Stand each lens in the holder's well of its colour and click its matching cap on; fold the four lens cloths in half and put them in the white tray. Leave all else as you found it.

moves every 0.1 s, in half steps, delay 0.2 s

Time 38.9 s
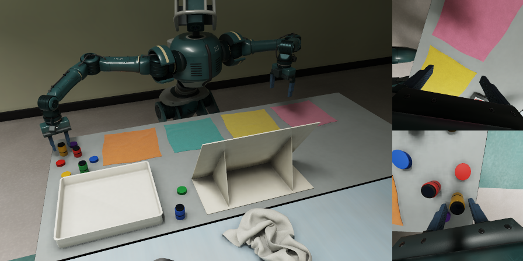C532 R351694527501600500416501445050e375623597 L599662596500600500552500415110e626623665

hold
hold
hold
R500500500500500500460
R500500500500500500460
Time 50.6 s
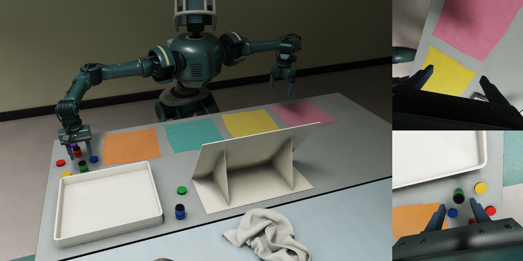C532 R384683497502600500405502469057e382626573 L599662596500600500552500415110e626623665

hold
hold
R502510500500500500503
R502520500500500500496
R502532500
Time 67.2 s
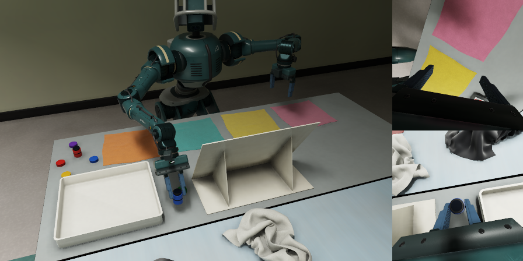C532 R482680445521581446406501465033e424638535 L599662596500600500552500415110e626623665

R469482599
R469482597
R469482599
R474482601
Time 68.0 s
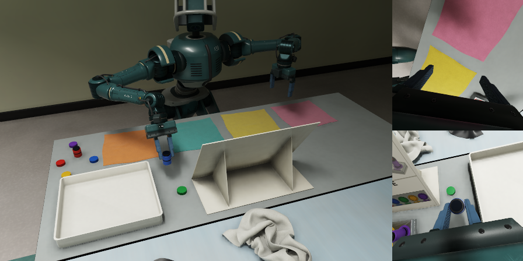C532 R472672487521581445406501465033e394632555 L599662596500600500552500415110e626623665

R576494570502502500500
R592496553502502500500e559510442
R599498539
R599498531
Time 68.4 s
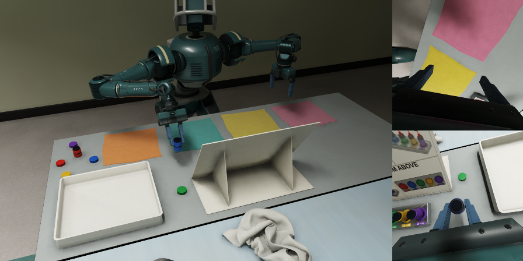C532 R485670503520582446406501466033e400633549 L599662596500600500552500415110e626623664

R600502528500502500500
R598502527
R602500528
R600500526
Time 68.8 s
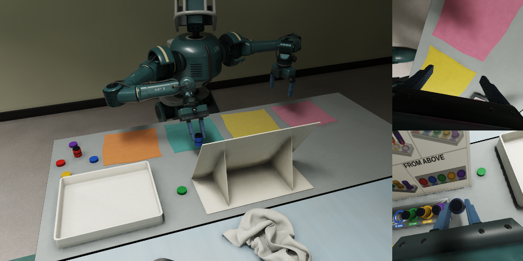C532 R506670510519582446406501467033e420636537 L599662596500600500552500415110e626624664

R602500528500502500500
R600500528e609502481
R602500528e609498489
R602500530500500498500e607500498
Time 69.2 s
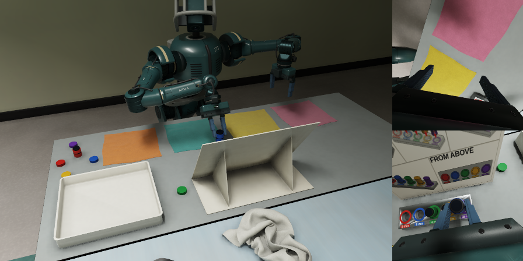C532 R527670516518582446405500468033e444638531 L599662596500600500552500415110e626623664

R600500528e602500505
R600500528500502498500e604496513
R593504526e595494517
R580510523e582500520
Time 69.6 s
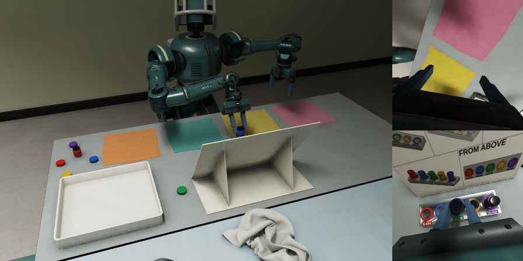C532 R549670522518582446405501469033e466637532 L599662596500600500552500415110e626623665

R555524515
R531538509
R512550505
R502550501
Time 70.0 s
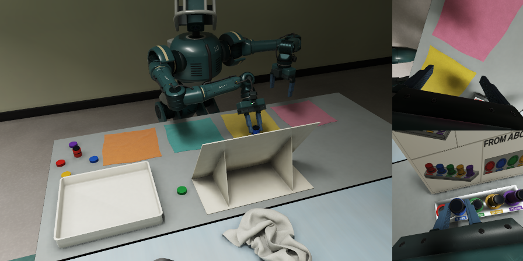C532 R561675526518582446405501469033e478639535 L599662596500600500552500415110e626623665

R500540500500500500500
R500526498
R500514500
hold
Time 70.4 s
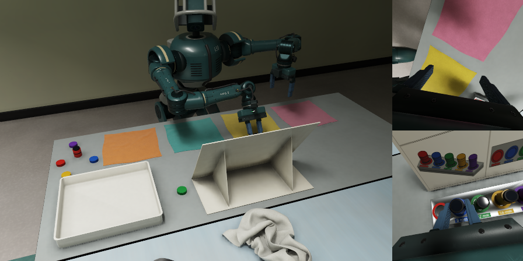C532 R562683526518582445405501470033e478644536 L599662596500600500552500415110e626623665

hold
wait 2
R500506500
R500514500
R500520500
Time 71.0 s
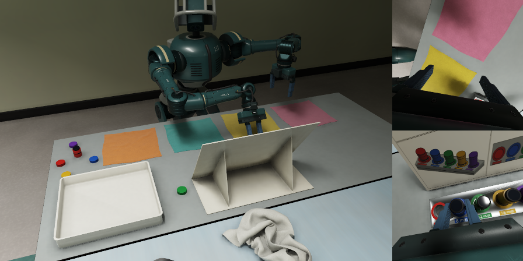C532 R562684526519582445405501469033e478644536 L599662596500600500552500415110e626623665

R500518500
R500518500
R500516500
R500514500
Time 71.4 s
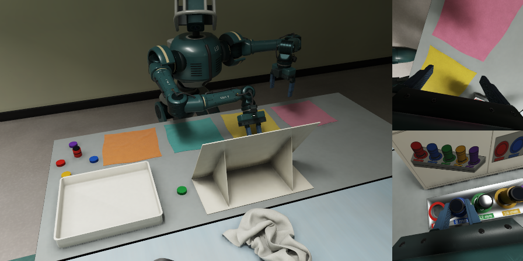C532 R562688526518582445405501470033e478646537 L599662596500600500552500415110e626623665

R500512500
R500508500e502496500
hold
hold
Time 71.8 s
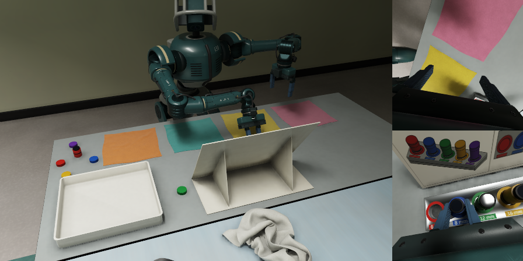C532 R562691526518582445405501470033e478647537 L599662596500600500552500415110e626623665

R500500500500502500514
R500498500500502500510
hold
hold
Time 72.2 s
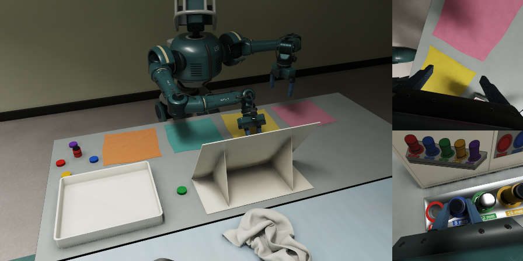C532 R562691526518582445404501470047e478647537 L599662596500600500552500415110e626623665

hold
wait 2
R500486500
R500470500
R500450500
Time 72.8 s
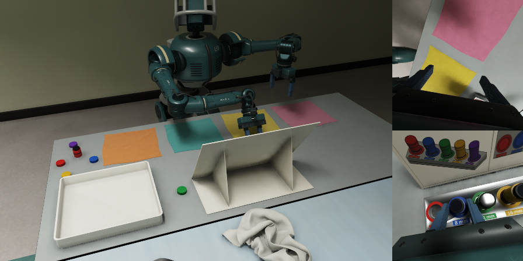C532 R562690526518582445404501470043e479646537 L599662596500600500552500415110e626623665

R496438501500500500504
R475434500502500501500
R451444500507500502500
R421466497509500504500e428482477
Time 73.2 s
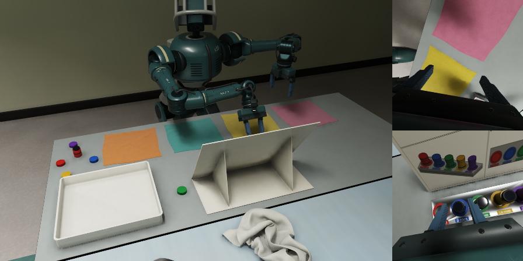C532 R560678526518582446405501470047e477641535 L599662596500600500552500415110e626623665

R403490500511500503500e412492479
R393500500512500505500
R395502500514500505505
R395500500514502505500
